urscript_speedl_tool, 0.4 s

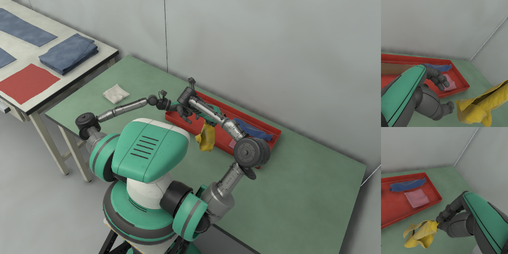R 109 933 843, 0 98 18, 100 0 1, 0, tips 14 40 125, 24 48 125, 6 48 125, -10 43 56, -22 42 51. L 41 1060 971, 63 42 -66, -72 0 -69, 32, tips 15 -23 124, 24 -70 125, 6 -70 126, -10 -40 66, -21 -39 60. Base. Camera 1274, 2 76 65, 100 -3 0

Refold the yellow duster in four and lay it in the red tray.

speedl(in_tool([-0.003, 0.000, 0.001, -0.07, 0.01, 0.39]), a=5) # right
rq_move(255) # right
set_thumb([0.000, 0.000, 0.000]) # right
set_index([0.000, 0.000, 0.000]) # right
set_middle([0.000, 0.000, 0.000]) # right
set_ring([0.000, 0.000, 0.000]) # right
set_little([0.000, 0.000, 0.000]) # right
speedl(in_tool([0.020, -0.021, 0.005, 0.03, 0.05, -0.02]), a=5) # left
rq_move(170) # left
set_thumb([0.000, 0.000, 0.000]) # left
set_index([0.000, 0.000, 0.000]) # left
set_middle([0.000, 0.000, 0.000]) # left
set_ring([0.000, 0.000, 0.000]) # left
set_little([0.000, 0.000, 0.000]) # left
set_base([0.000, 0.000, 0.000])
